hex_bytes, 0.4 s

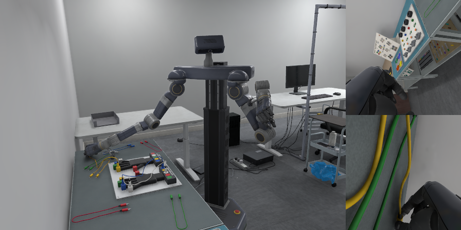R -608 680 1605, -55 55 63, -77 -4 -64, 0, tips 14 38 124, 16 60 127, 6 44 72, -10 40 64, -21 39 57. L 464 376 1166, 43 76 -48, 75 0 67, 11, tips 15 -28 125, 15 -65 125, 7 -43 74, -10 -41 66, -21 -40 59. Base. Camera 1451, -1 25 97, 100 4 0

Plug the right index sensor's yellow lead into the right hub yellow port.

7E77FB7E4800800800FFF7FD8147F48017E47F28018027C78028007D67FF80F7DE800800800800800800E11800800800800800800800800800800800800800800800800800800
